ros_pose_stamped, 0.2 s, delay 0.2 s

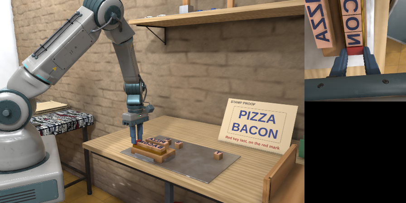R 484 162 61, 0 -2 -100, -89 -45 1, 27. Base. Camera 143 -803 433, 39 90 -20, 92 -40 -2
pose: {position: {x: 0.4843, y: 0.1625, z: 0.0606}, orientation: {x: 0.851, y: -0.525, z: 0.007, w: 0.008}}
gripper: {position: 0.0269}
base: {forward: 0.0000, left: 0.0000, turn_left: 0.000}

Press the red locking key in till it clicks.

pose: {position: {x: 0.4844, y: 0.1625, z: 0.0641}, orientation: {x: 0.851, y: -0.526, z: 0.007, w: 0.008}}
gripper: {position: 0.0000}
